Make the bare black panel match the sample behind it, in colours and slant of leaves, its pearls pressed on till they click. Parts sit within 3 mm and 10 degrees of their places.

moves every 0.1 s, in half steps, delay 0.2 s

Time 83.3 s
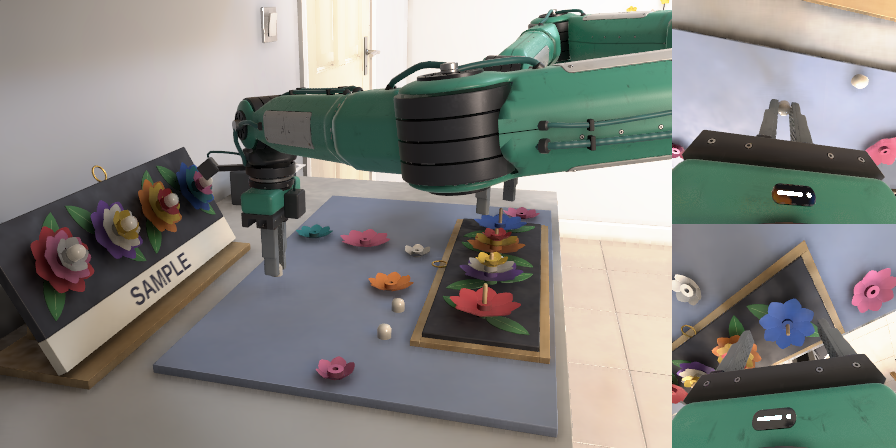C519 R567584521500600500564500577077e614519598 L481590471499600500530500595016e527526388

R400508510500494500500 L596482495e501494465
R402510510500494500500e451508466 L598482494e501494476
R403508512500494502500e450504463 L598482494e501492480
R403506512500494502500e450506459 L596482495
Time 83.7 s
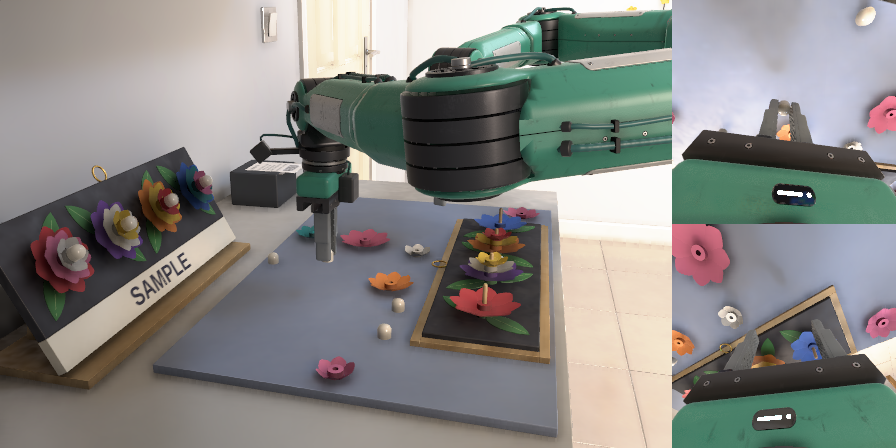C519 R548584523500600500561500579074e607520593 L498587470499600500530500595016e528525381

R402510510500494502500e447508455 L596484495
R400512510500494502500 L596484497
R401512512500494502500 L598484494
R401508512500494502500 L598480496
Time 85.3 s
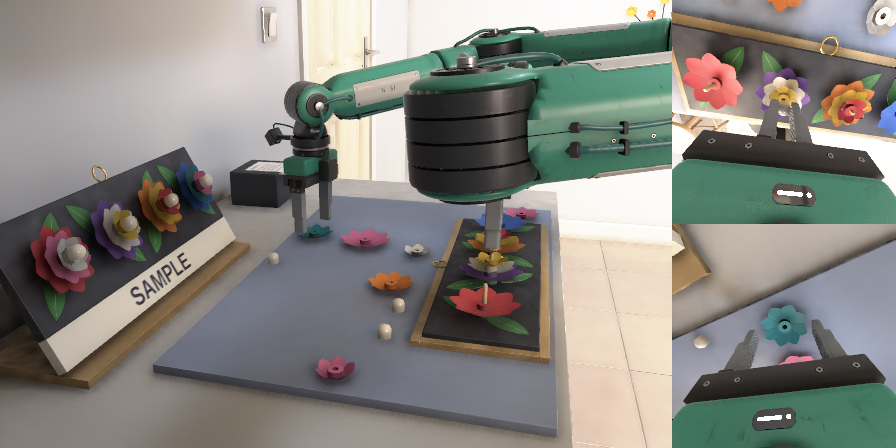C519 R490597531500600500550500586074e577528560 L555583467500600500530500595016e528525379

R502502500 L500504500498498500500
R502506500 L502508498
R502506500500498500500 L502510498500500500500
R502506500 L502508500
R502508500 L502508500
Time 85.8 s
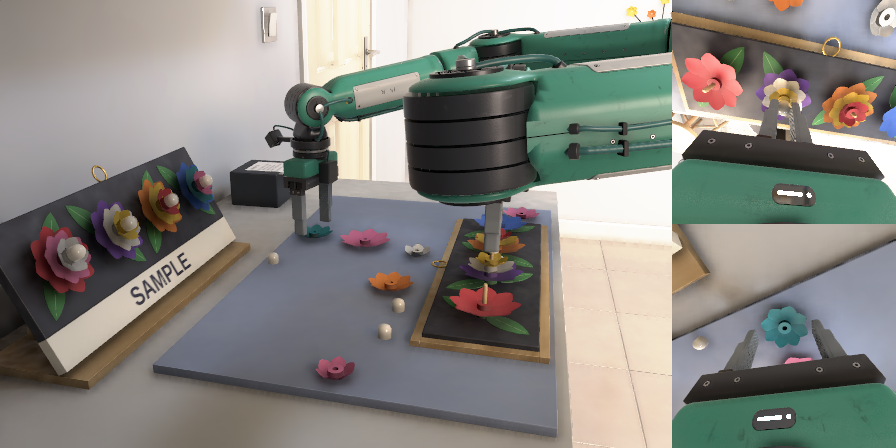C519 R490598531500600500550500586074e577528559 L555584467500600499530501596016e528526379

R502508500 L502506500
R502508500
R504506499
hold
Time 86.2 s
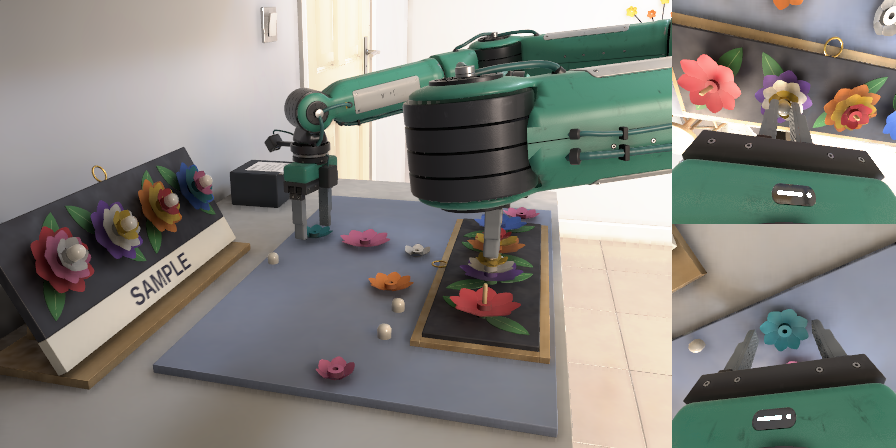C519 R490600531500600500550500587074e577530559 L555586467500600500530500595016e528527379

hold
R502498500500500502484
hold
hold
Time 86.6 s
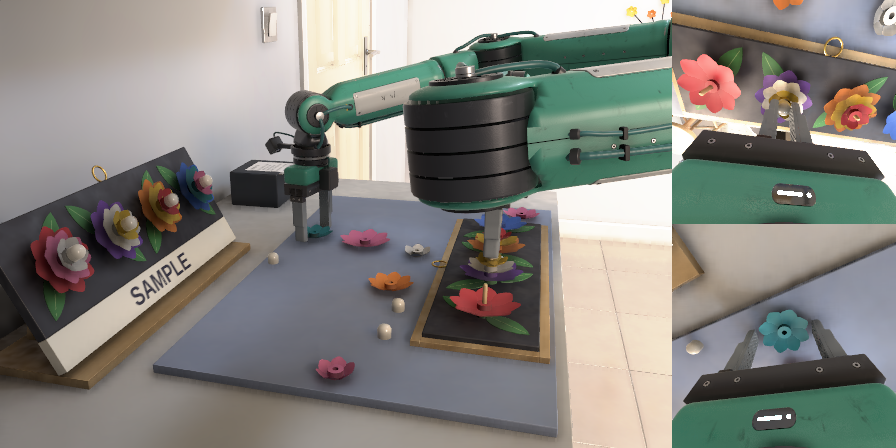C519 R490601531500600500550500587064e577530559 L555586467500600500530500595016e528527379

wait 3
L502502500
L502506500
L502506500
L502508500
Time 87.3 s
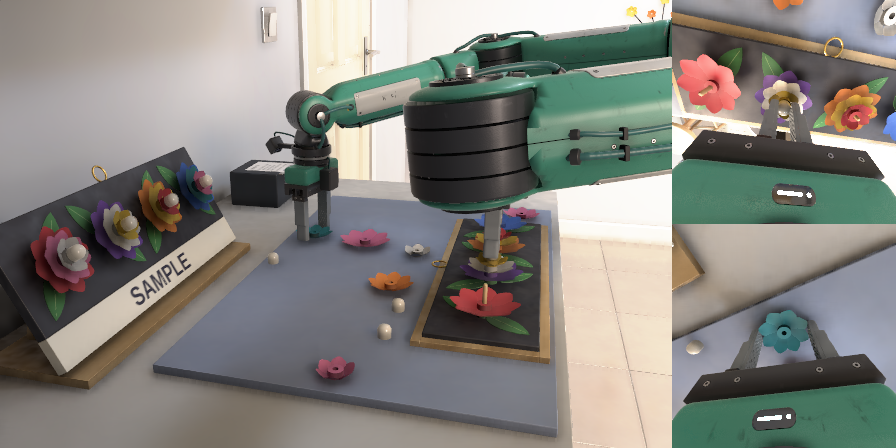C519 R490601531499600500550501587063e577530559 L555586467500600500530500595016e528527379

hold
L502508500
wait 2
L502502500
L502496500
hold
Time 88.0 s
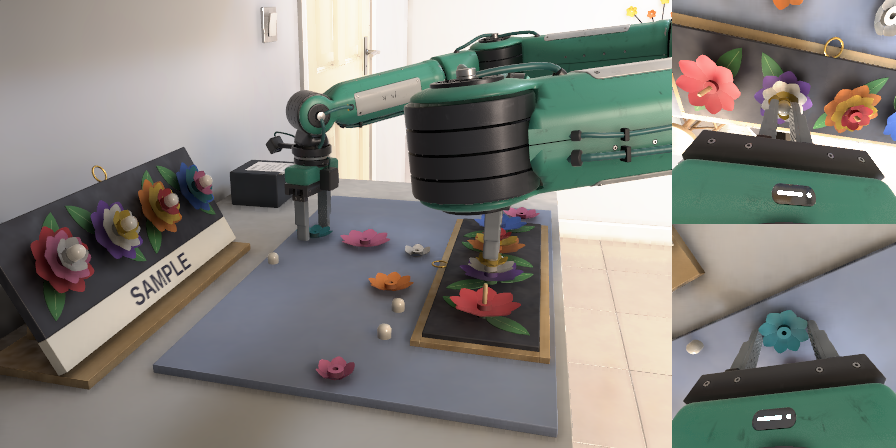C519 R490601531499600500550500587063e577530559 L555587467500600500530500595016e528528379

hold
R502482500
R508466499 L502498500500500500511
R538454497
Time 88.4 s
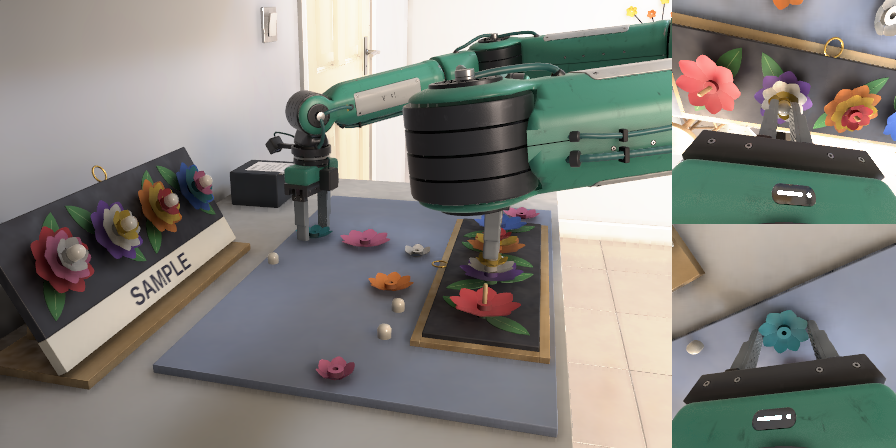C519 R490601531500600500550500587063e577530559 L555587467500600500530500595016e528528379

R570452494500498500500 L502496500
R592458491500496498500 L502488502
R604468490500494498500 L500478500e498480500
R609478487500492498500 L483472492e501480490
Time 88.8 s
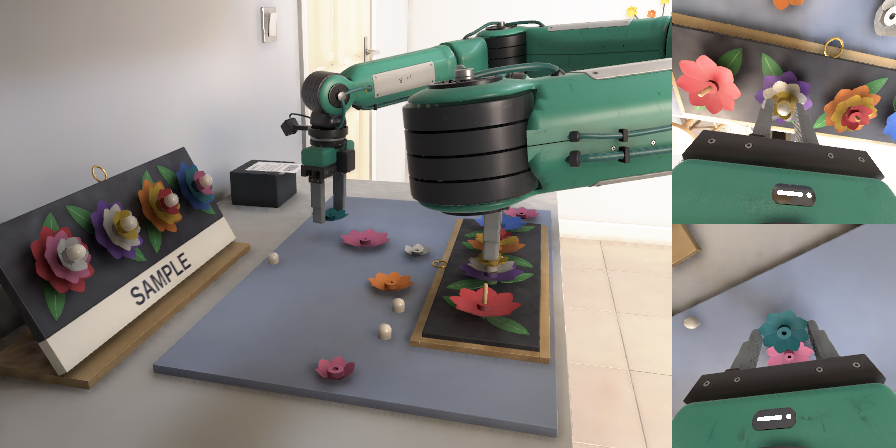C519 R502591529499600500548501587063e584524571 L555586467500600500530500595027e528527379

R607482487500492498500 L463472483e504486473
R607480487500492498500 L446486475e505492463
R609482487500492498500 L436506473e507500461
R609484487500492498500 L433516471
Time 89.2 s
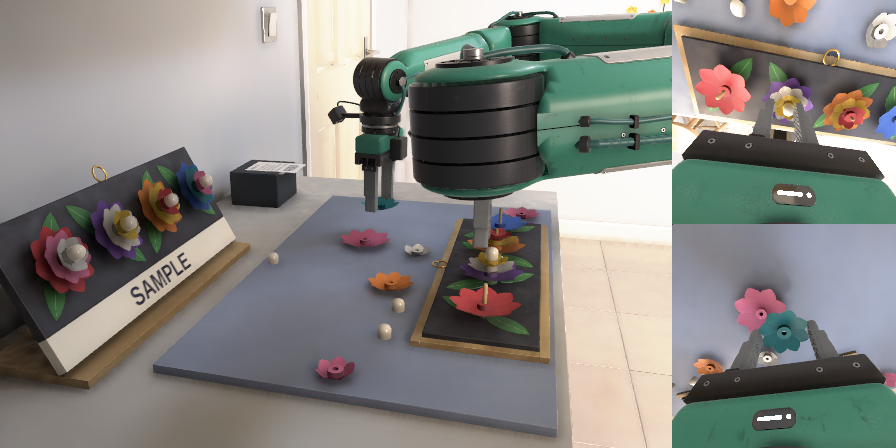C519 R525586526499600500543501590063e596521585 L548581464500600500530500595027e529523374

R607478487500492498500 L433516471
R611482486500492498500 L435524471
R609482487500492498500 L436524473
R601488488502490498500 L442526476
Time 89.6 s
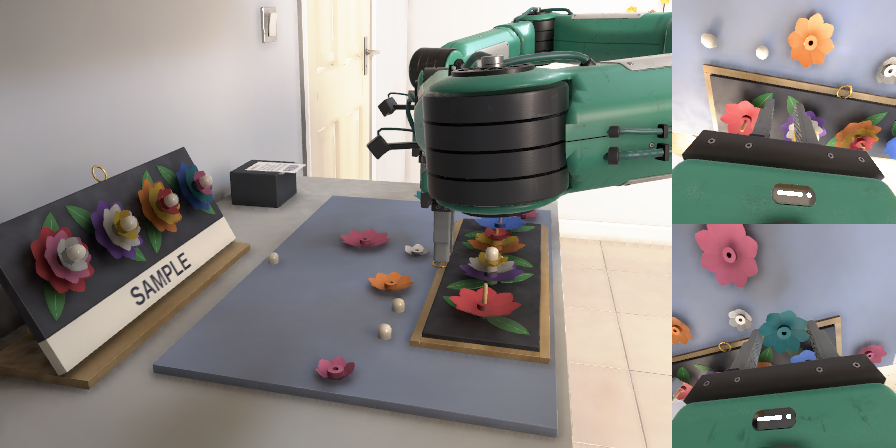C519 R545583524499600500539501592063e605520592 L534584459501600500530500595027e530524367

R591494489502492498500e533492522 L451528479
R576502491500494498500 L466530485
R557510492500494500500 L479528491
R536516495500496500500 L491522495
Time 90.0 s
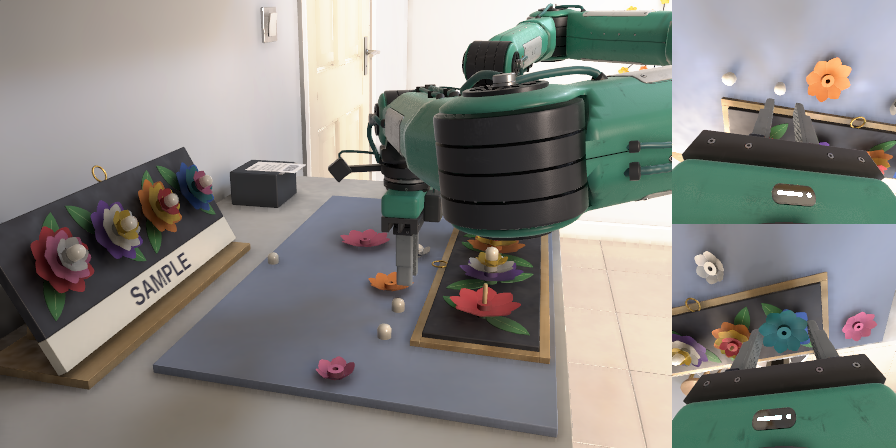C519 R566581521500600500533500594063e614518598 L522591454501600500530500595027e532527362

R516516498 L498514498
L502506498
hold
R502498498500498500500 L502498500
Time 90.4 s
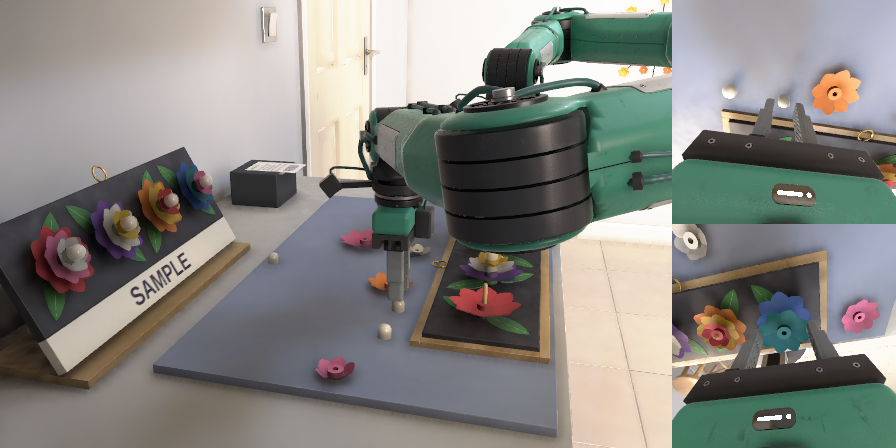C519 R572584520500600500531500595063e617520600 L520595454500600500530500595027e532529362

hold
R502500500500500500500
hold
hold
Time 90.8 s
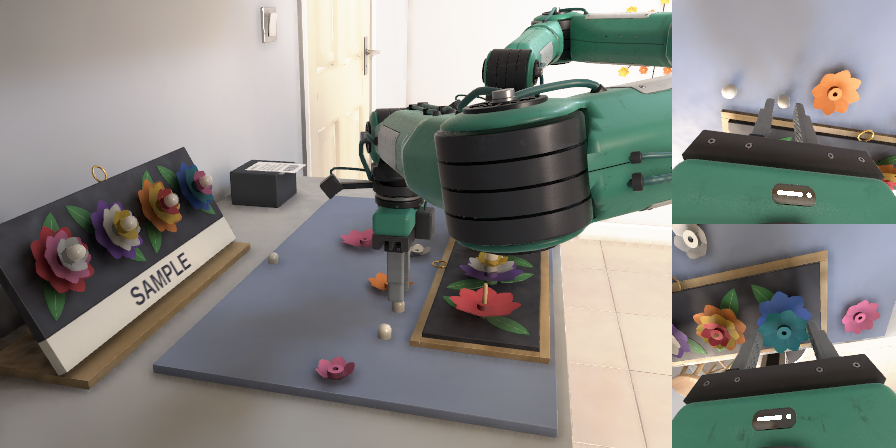C519 R572584520500600500530500595063e617520600 L520595454500600500530500595027e532529362

R500500498 L502500498
R500504498 L502502498
R502508498 L502504500
R502510500 L502508500
R502510500 L502510500
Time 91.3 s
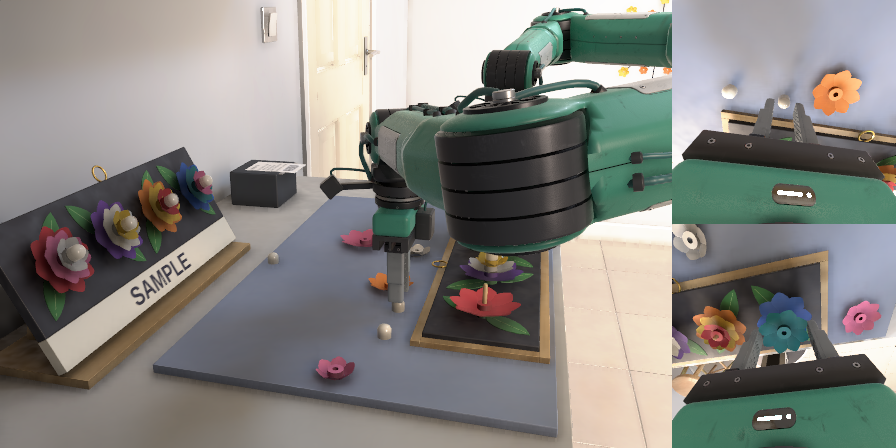C519 R572585520500600500530500595063e617520600 L520596454500600500530500595027e532530362

R502510500 L502510498
R502508498 L502510498
R502508498 L502510500e499500504
R502510500 L502506500500500500473
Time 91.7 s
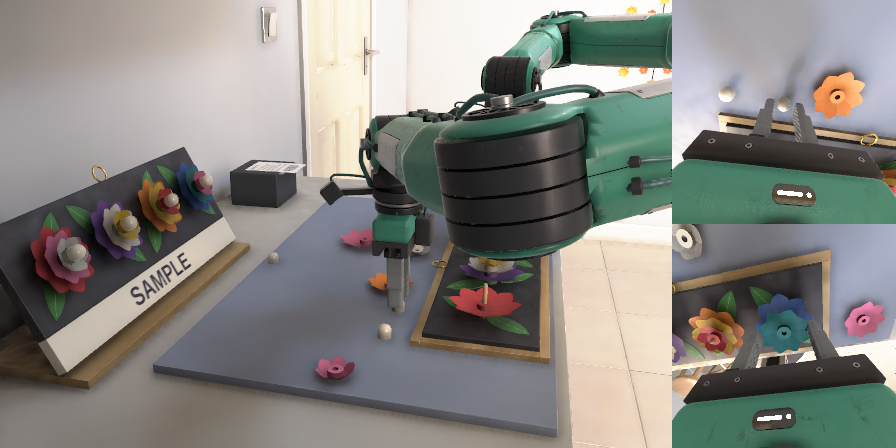C519 R572588520500600500530500595063e617522599 L520598454500600500530500595027e532531362

R502510500
R502510500
R502510498
R502510498
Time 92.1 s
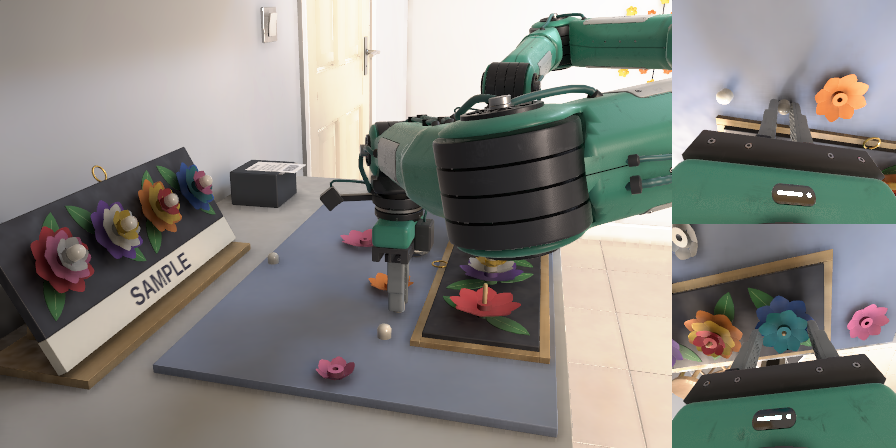C519 R572590520500600500530500595063e617523599 L520599454500600500530500595017e532531362

R502508500
R502506500500500500510
R500502500500500500509
hold
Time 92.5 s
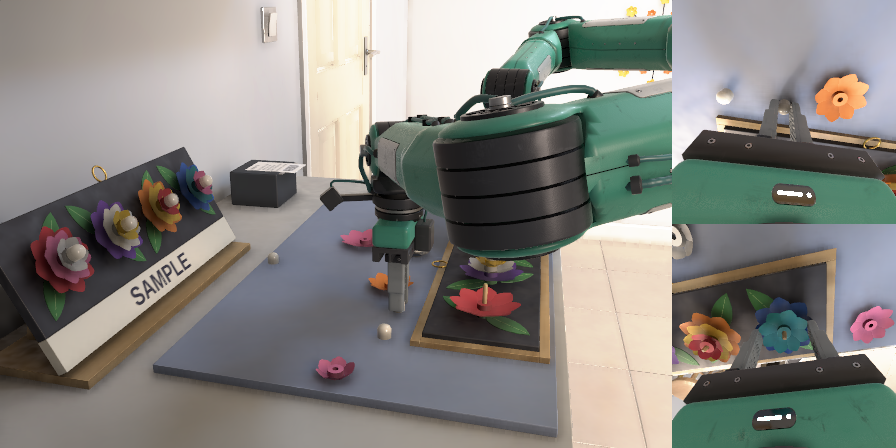C519 R572592520500600500530500595063e617524599 L520599454500600500530500595016e532531362

hold
hold
hold
R502488500 L502484500
R504474499 L505468503
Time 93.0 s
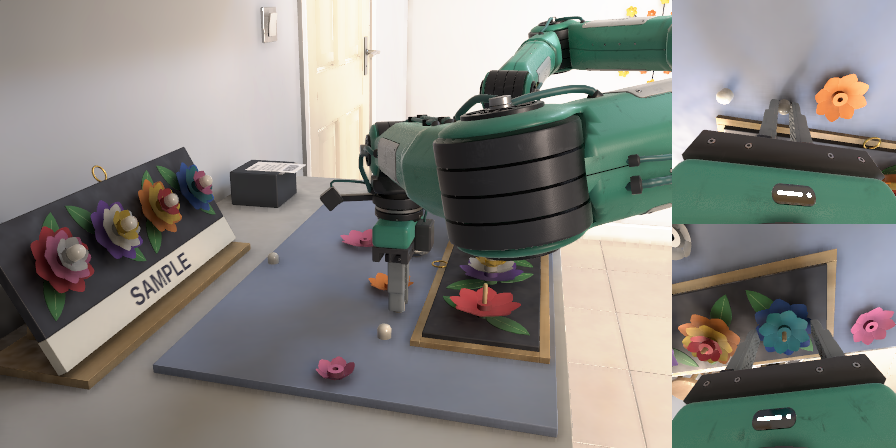C519 R572593520500600500530500595072e617524599 L520599454500600500530500595016e532531362

R509460509500498500500 L525454523
R515454520500496500503 L549448544
R526470541500492500500 L567454559
R536492558500486500500e571488530 L576464568e483488569
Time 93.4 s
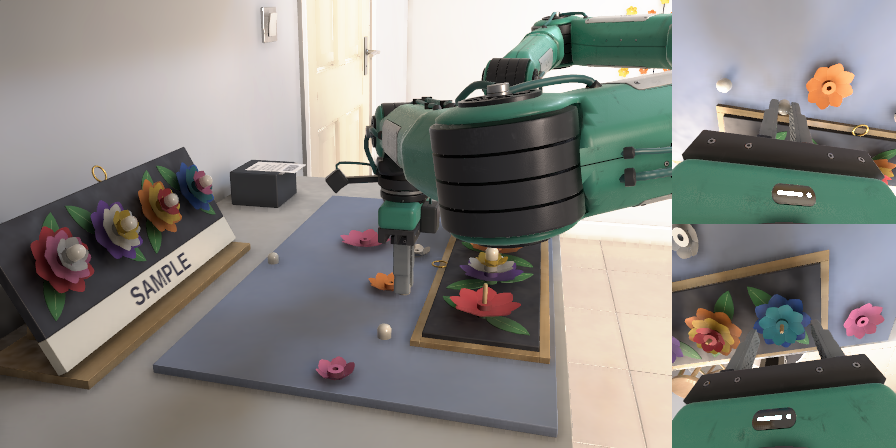C519 R573585522500600500529500596075e620521601 L525591458500600500530500595016e531528366

R541508565500482500500 L579470574e485488577
R539512565500482500500 L579472572e488488585
R539518563500482500500 L578474570
R539520559502482500500 L576476570
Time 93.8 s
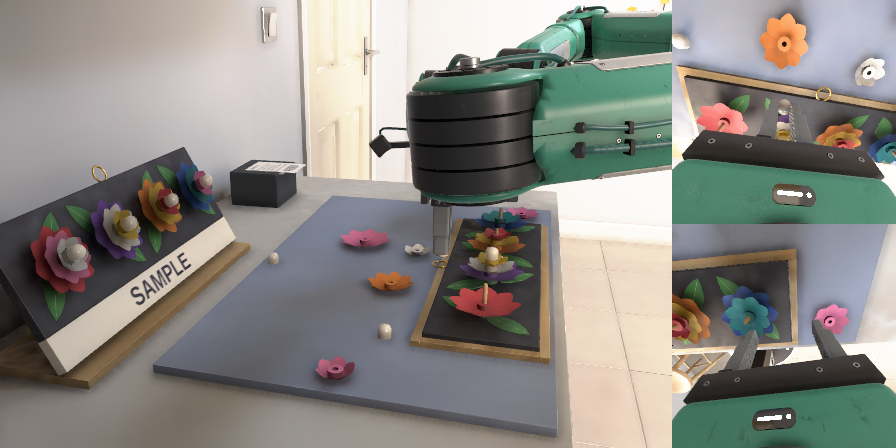C519 R581586535500600499517501599075e637520608 L542584474500600499530501595016e527525382

R536524554502482500500 L574480566502500502500
R531528546500482500500 L569486559
R521528533500484500500 L555496547
R513528518502486500500e521502503 L541506535
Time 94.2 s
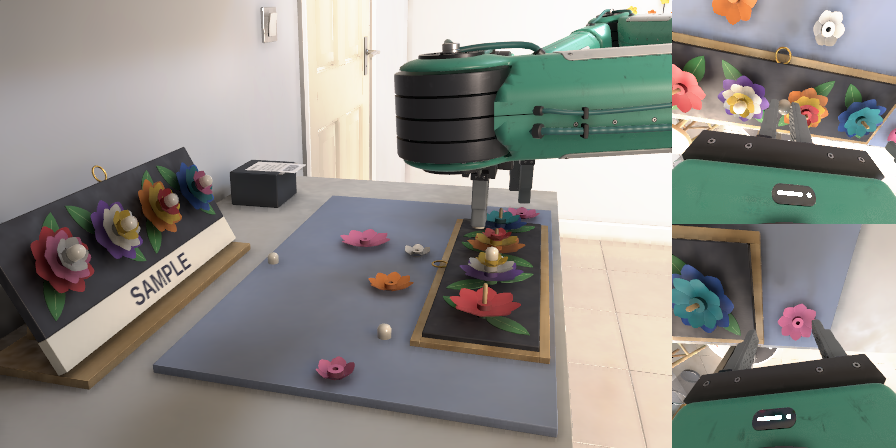C519 R588592547500600499503501600075e654522611 L558580488499600500530501595016e527524400

R507522507502490500500e502496500 L523514517
R502512500 L511514505
R502504498 L504508499
R502500498
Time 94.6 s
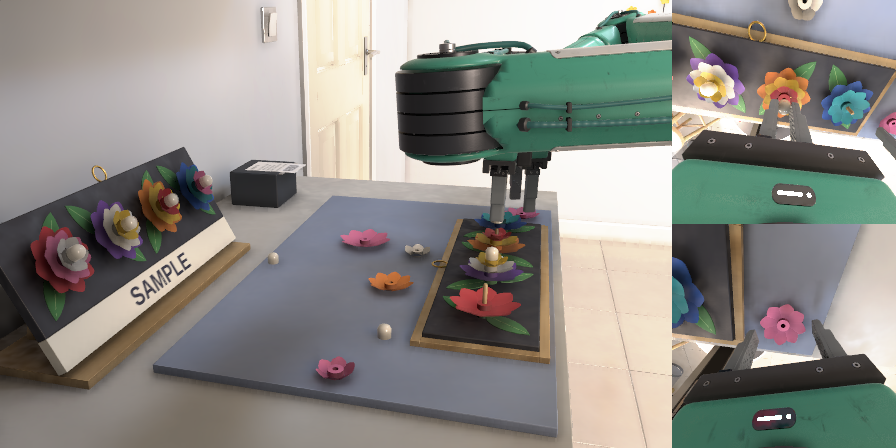C519 R590597550500600500496500600075e657522611 L564583493500600500530500595016e528526407

hold
hold
hold
hold
L499500496
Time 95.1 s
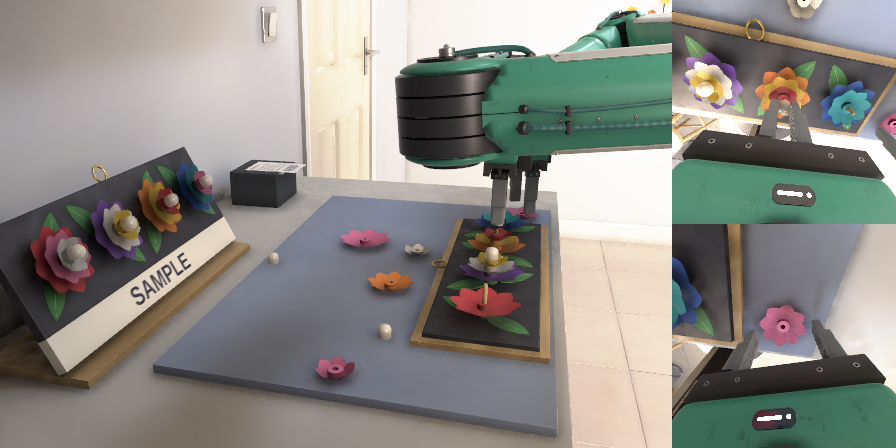C519 R590597550500600500496500600075e657522611 L564583494499600500530500595016e528526408

R499496496
hold
R502498498
hold
hold
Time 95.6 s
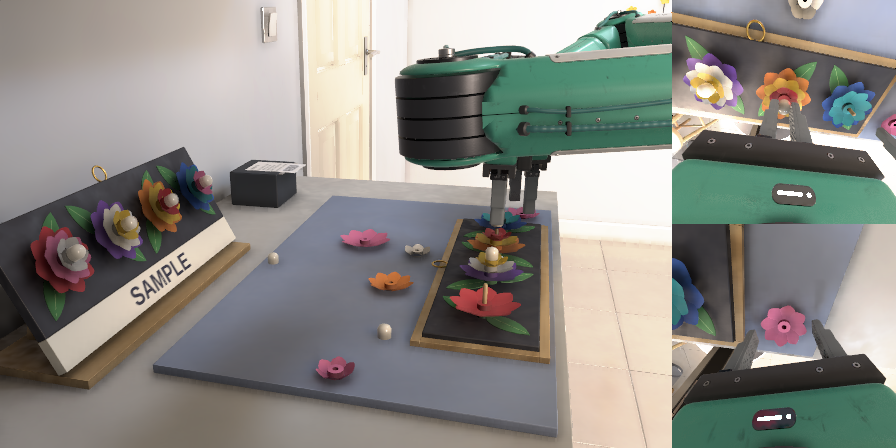C519 R590597550500600500496500600075e656522611 L563583493499600500530500595016e528526407

R502500498 L501500496
R502502498500498500500 L501504496
R502504498 L502506498
R502506498 L502506498
R502508498 L502508498
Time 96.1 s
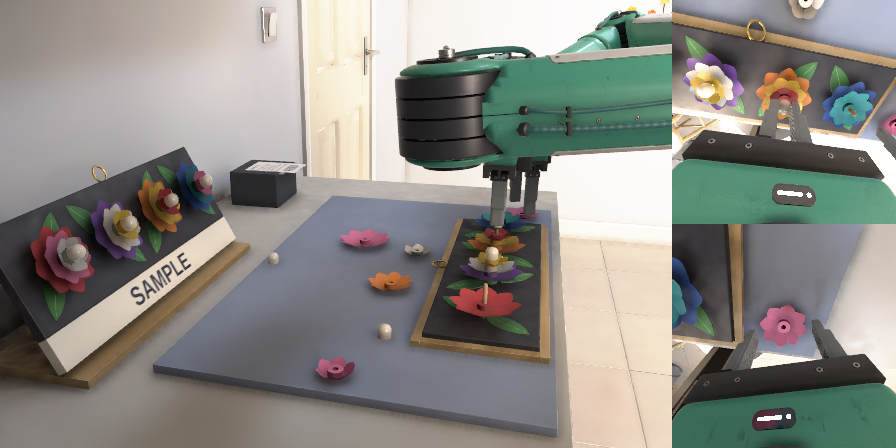C519 R590597550500600500495500600075e657522611 L563584493499600500530500595016e528526407

R502508498 L502508498
R500508498 L502506498
R499510496
hold
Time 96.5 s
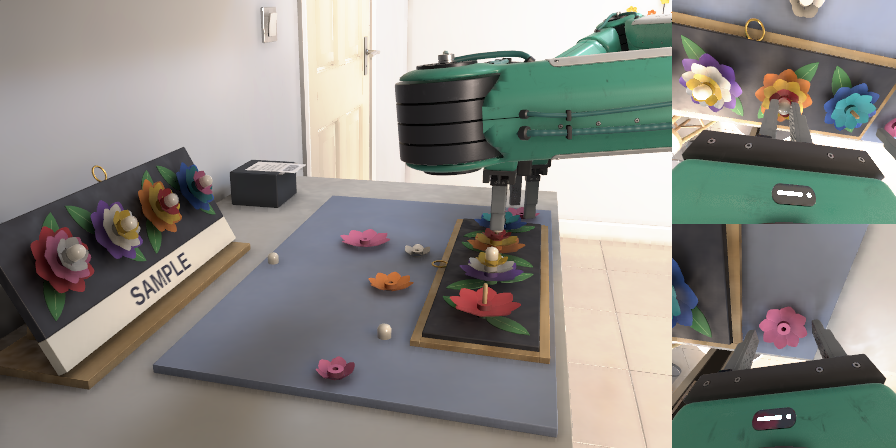C519 R590599550500600500495500600075e656523611 L563586493499600500530500595016e528527407

R502502498
hold
R502498498500500502484
hold
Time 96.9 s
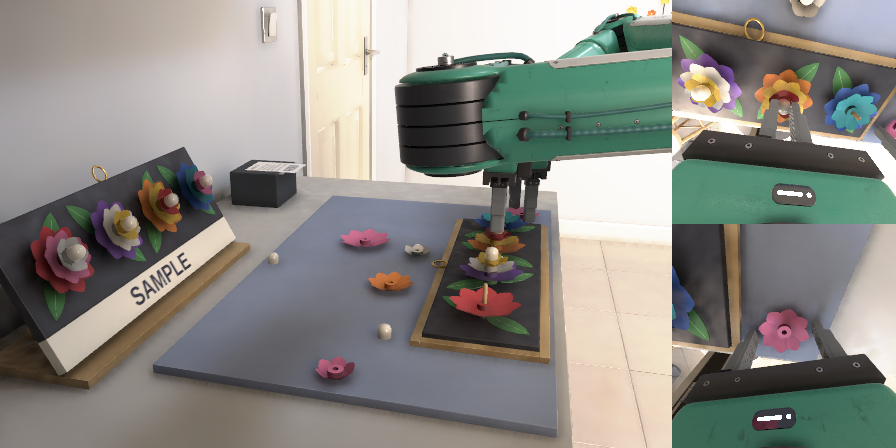C519 R590601550500600500495500600075e656523611 L564586493499600500530500595016e528528407

R502498498500500500500
hold
L500498498500500498500
R500498498500500500496
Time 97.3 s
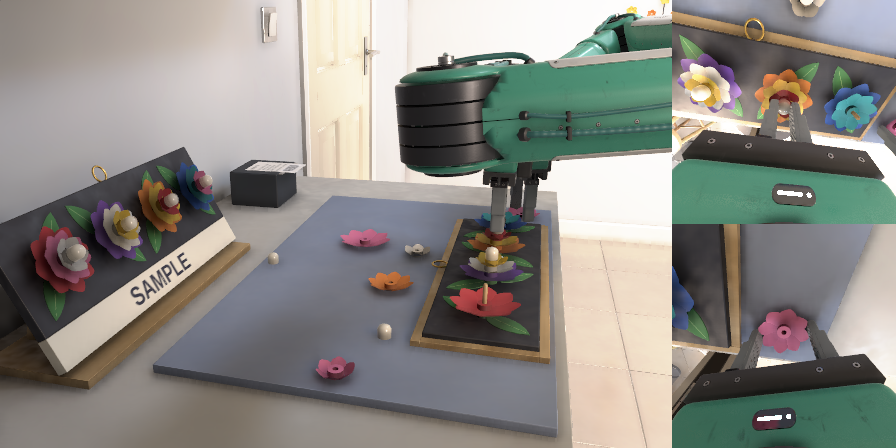C519 R590601550500600500495500600062e656523611 L564586493499600500530500595016e528528407

L502500498
hold
hold
hold
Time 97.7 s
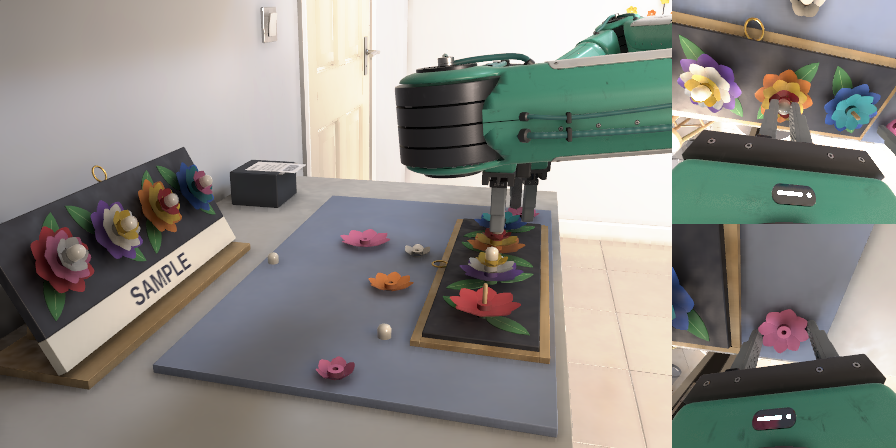C519 R590601550500600500495500600062e656523611 L564586493500600500530500595016e528528407

L502500498
L502504498
L502506498
L502510498
R502498500
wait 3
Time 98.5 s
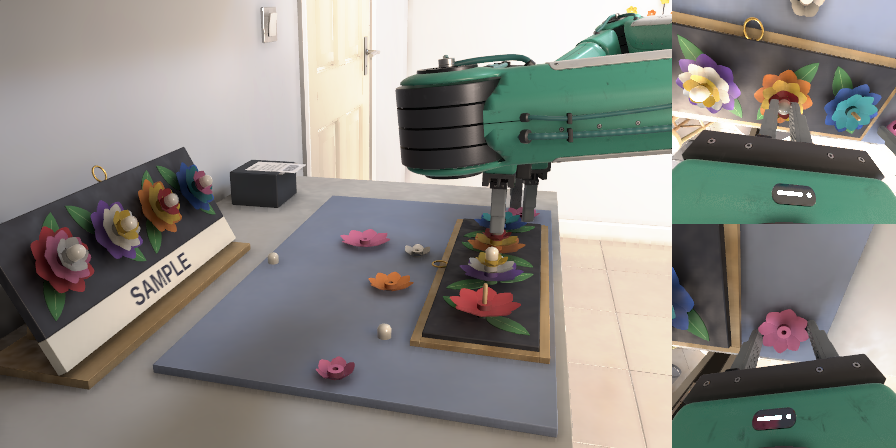C519 R590601550500600500495500600062e656523611 L564587493500600500530500595016e528528407

L502502498
L502496498
hold
hold
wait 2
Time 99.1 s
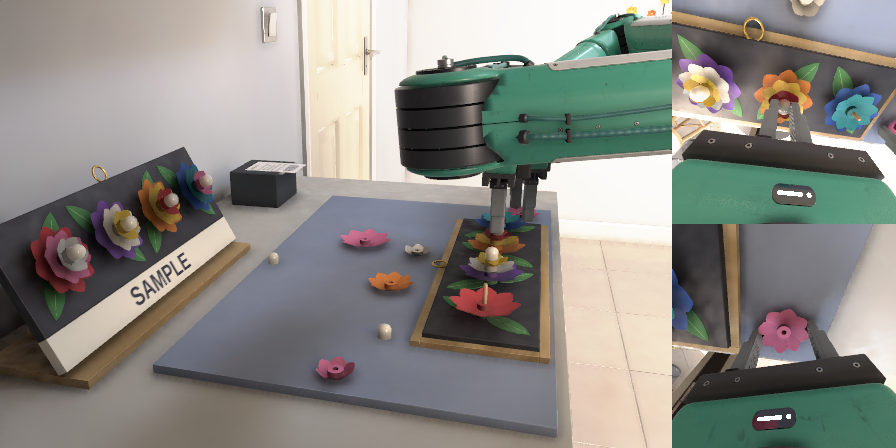C519 R590601550500600500495500600062e656523611 L564587493500600500530500595016e528528407

hold
R502496498 L502498498500500502511
R502482498
R501464496 L502496498
R496438482 L499484496
R489418465500502500500 L497470492500502500526
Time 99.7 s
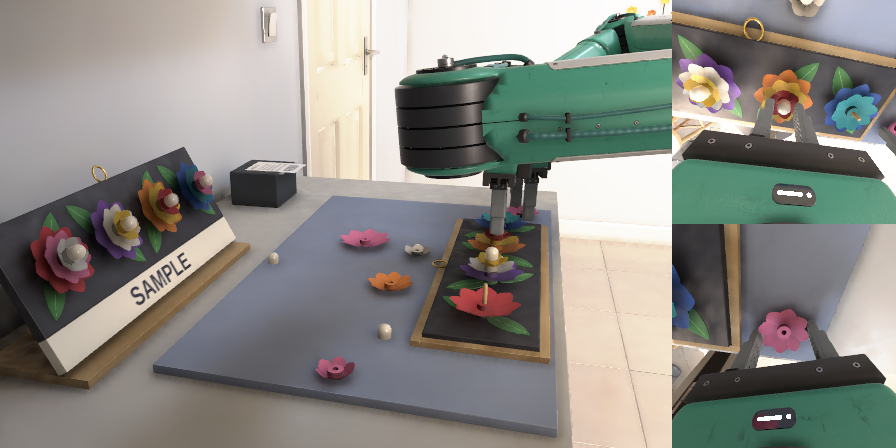C519 R590598550500600500495500600062e657522611 L564586493500600500530500595027e528528407

R477426437502504500500 L477464469
R467450412502508500500 L456470442500504498500
R461472396500508498500e371492472 L441484421500508498500e494486410
R461486392498508500500e367494460 L436496416500512500500e499492403
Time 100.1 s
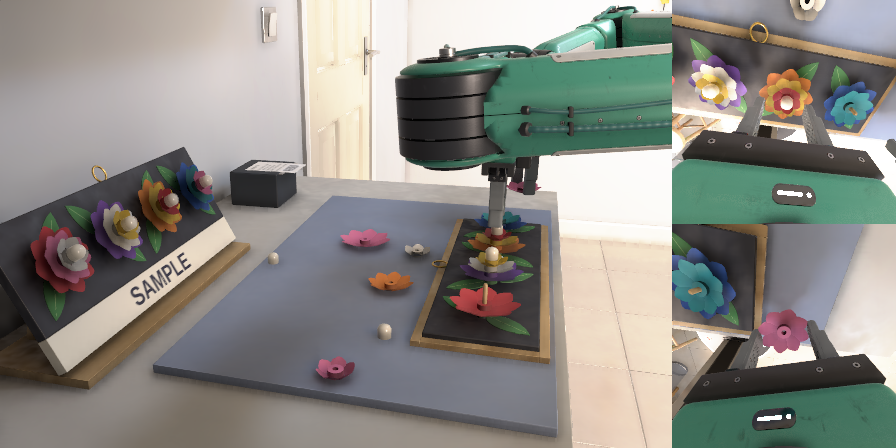C519 R587584541499600500498500600062e643519609 L560581489500600500531501595053e527525399

R461494392500510500500e370498451 L436504414500514500500e504498400
R461496392500510500500e373502441 L436508414500512500500e508500400
R461496392498508500500e379504432 L435508414500512500500e515502403
R461494392498508500500e390502424 L433506414500512500500e519502406
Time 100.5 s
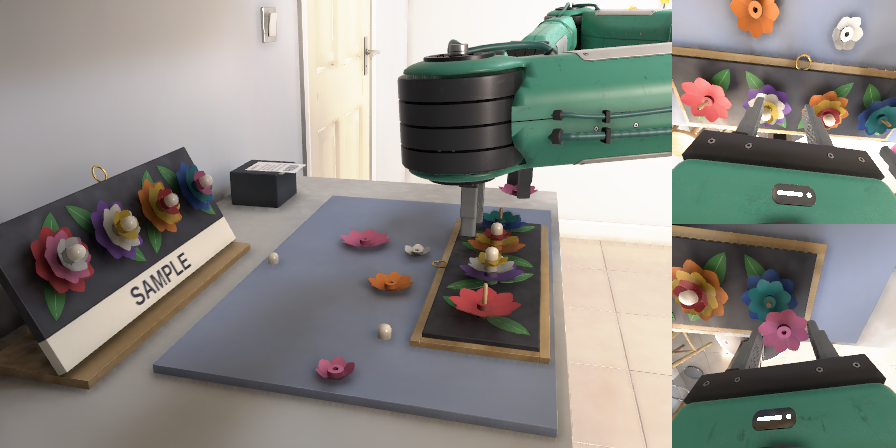C519 R577581518500600500505499600062e615518598 L546580472500600500539500592053e528523378

R461494392498510502500 L433506414500512500500e523496416
R463498394500510502500 L435512414498512500500e525500418
R461494394500508500500 L434508416498514500500e526500428
R461494394498508500500 L436508418500514500500e529502431
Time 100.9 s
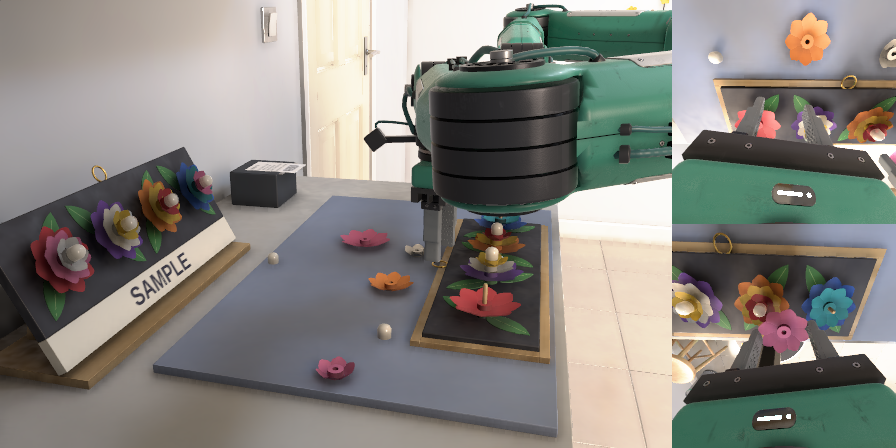C519 R568581495500600500512500599062e592518580 L531582453501600500548500588053e533523358

R461496396498510500500 L436506418500512502500e530502437
R463496396498510502500 L436506416500512502500e530498441
R463496396500508502500 L436508418500512500500
R462496398500508500500 L436510420498512500500
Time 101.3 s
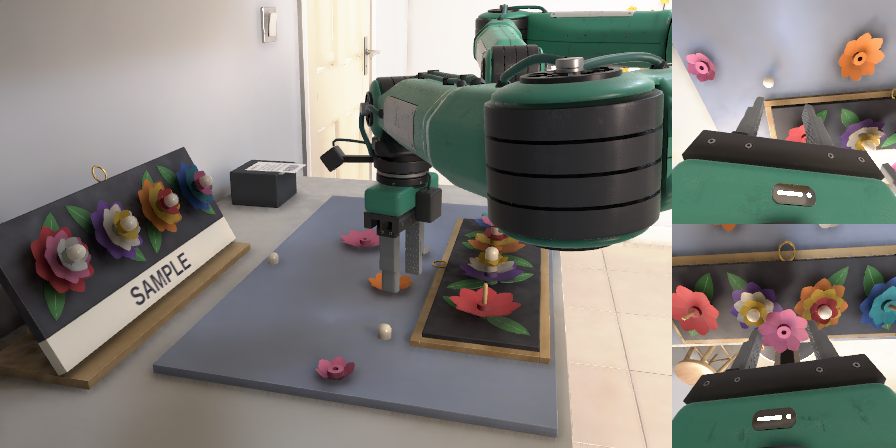C519 R559580472501600500519500598062e576518559 L516584435500600500556500583053e540523343

R464498404498510500500 L441516425498512500500
R468502414498510502500 L448522435500512502500
R474510433498508502500 L463530455500510502500
R481518452498506502500 L478534473498508500500
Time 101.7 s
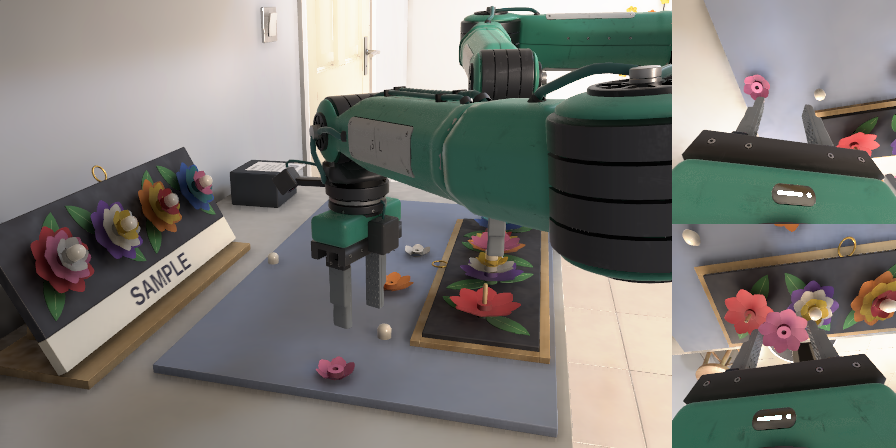C519 R550580450501600501526499597062e567519538 L502588418501600500564499577053e545524334

R490518475 L492528487498506500500
R497516492498502500500 L500518498
L502506502
R502502502
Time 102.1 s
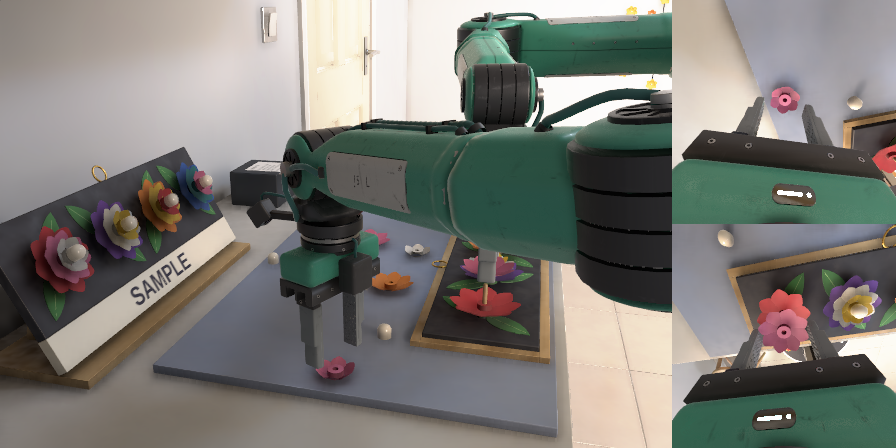C519 R546584441500600500529500596062e566521531 L498595412501600500568500573053e546526333

L502498502
hold
hold
hold
R503498504
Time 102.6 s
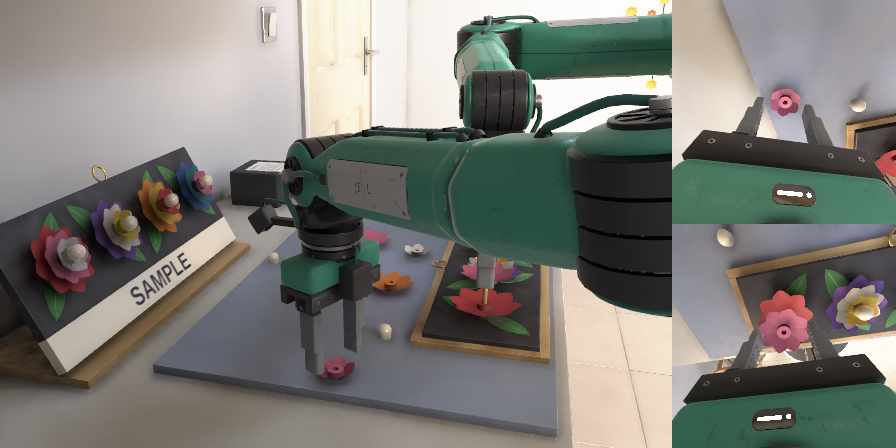C519 R546585441500600500530500596062e566522531 L498595412500600500568500574053e546527334

R505498505 L505496505
Le495496507
hold
hold
hold
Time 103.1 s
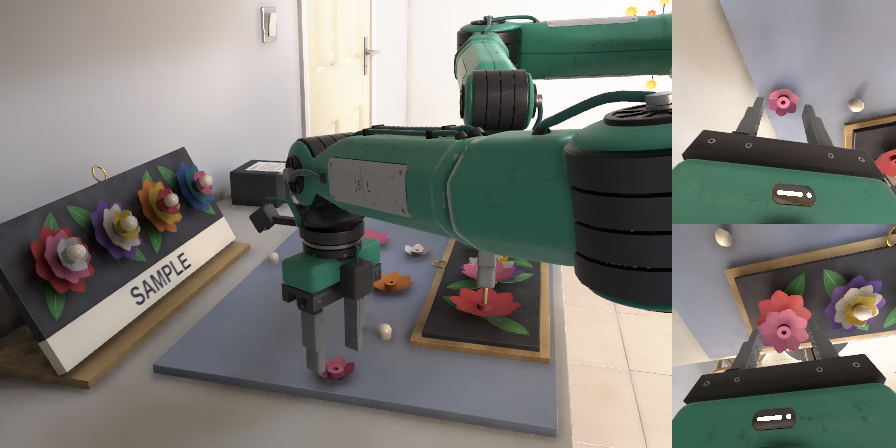C519 R547585442500600500530500596062e566522531 L498595413500600500568500574053e546526334

R502500502 L502500500
R500504502 L502502500500502500500
R500508502 L502504500
R500510502 L502506502
R502508502 L502506502
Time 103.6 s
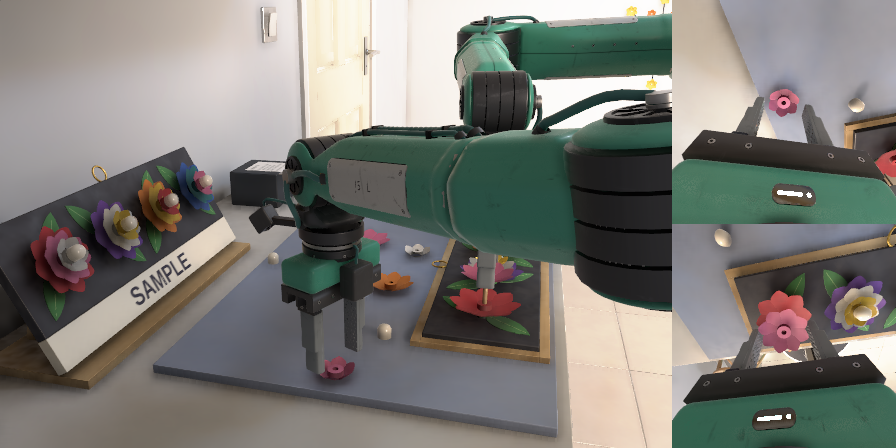C519 R546585442500600500530500596062e566522531 L498596413500600500568500573053e546526334

R502508502 L502508502
R502508502 L502508500
R502510502 L502510502
R502510502 L502508502500500502484
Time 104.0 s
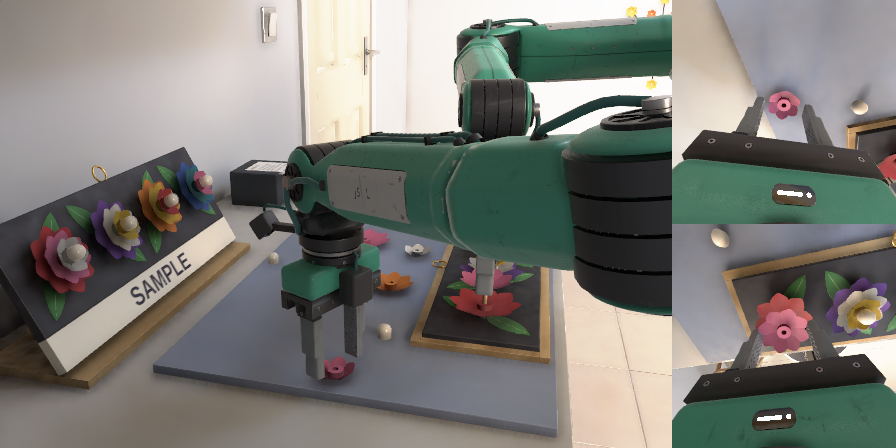C519 R546587442500600500530500596062e566523532 L498598413500600500568500573053e545527334

R502510502 L504504501
R502510502
R502510502
R502510502
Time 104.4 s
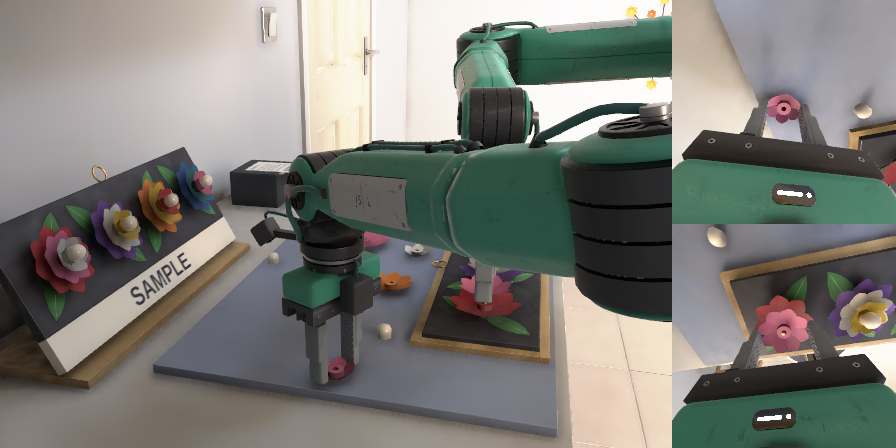C519 R546590442500600500530500596062e566525531 L498599413499600500568500573041e546528334

R502508502 L502498500500500500496
R502508502500500500510
hold
hold
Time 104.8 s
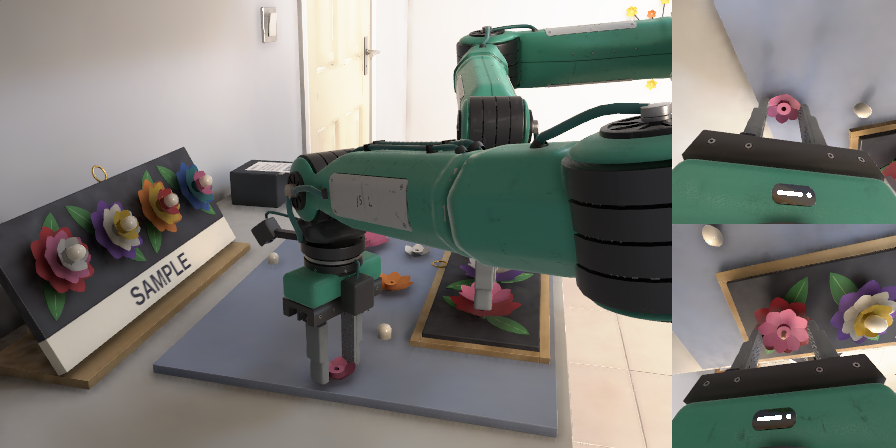C519 R546592442500600500530500596062e566526531 L498599413500600500568500573041e546528334

hold
hold
hold
R502482500 L502484502
R505464503 L505468505
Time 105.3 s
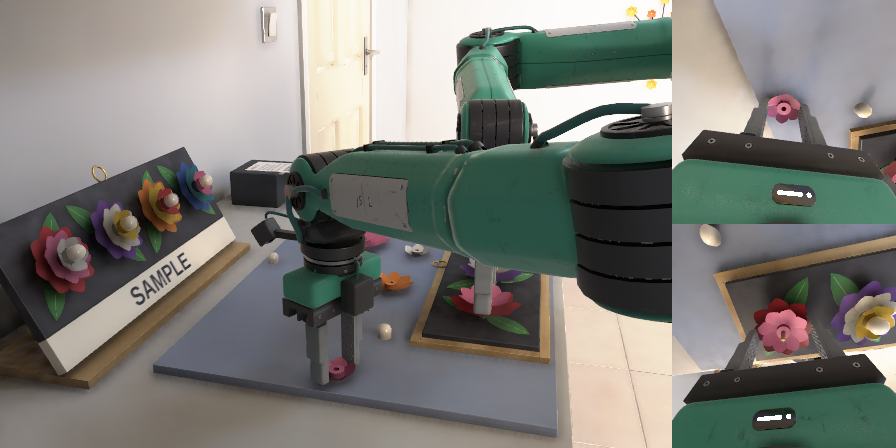C519 R546593442500600500530500596072e566526531 L498599413500600500568500573041e546528334

R514448526 L513446518
R522442554 L525434537500496500500e488476514
R529454579 L541444561500492500500e480478527
R538472598502500500500 L553462575498488498500
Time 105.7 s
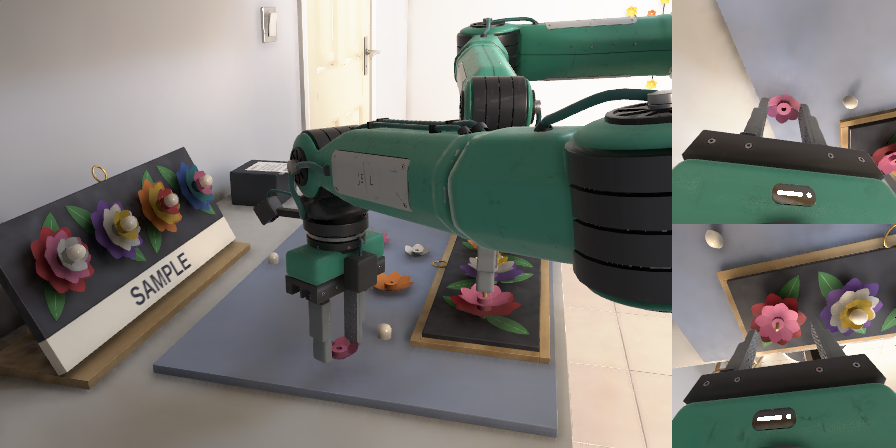C519 R548585445500600500530500596072e567523534 L500592415499600500568500573041e546526334

R541482605 L558478585500486500500
R541486605 L558488585500484500500
R541488605500500500500 L560492584500484500500
R541488605 L560492584500486500500e469502565
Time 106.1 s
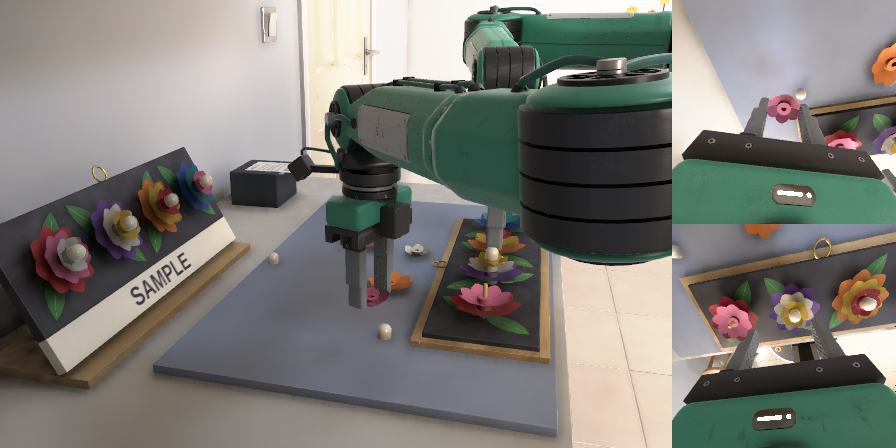C519 R557579469500600500530500595072e576518558 L512584434500600500560500580041e539523344

R541488605 L558492583500486500500e470496571
R541488607 L558492585500484500500
R541490605 L560492584500484500500
R541488607 L560492584502484500500
